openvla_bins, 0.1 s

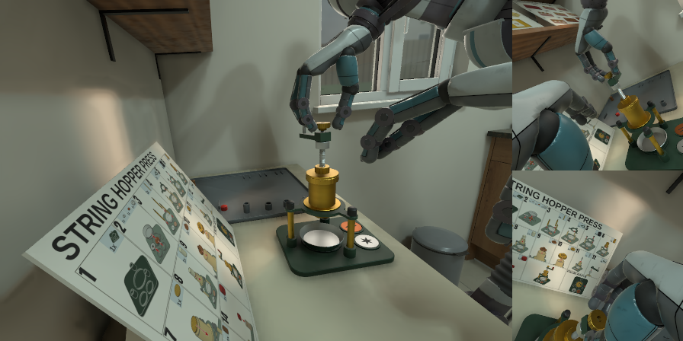R 136 -99 459, 7 95 31, -99 3 14, 29, tips 21 33 153, 35 83 155, 8 82 154. L 205 14 267, -21 76 61, 57 60 -56, 119, tips 21 14 152, 30 -130 154, 6 -130 154. Base. Camera 344, -7 -95 -30

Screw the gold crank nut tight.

128 128 128 126 99 119 62 128 128 128 128 128 128 128 128 128 128 128 128 128 128 128 255 128 128 128 128 128 128 128 128 128 128 128 128
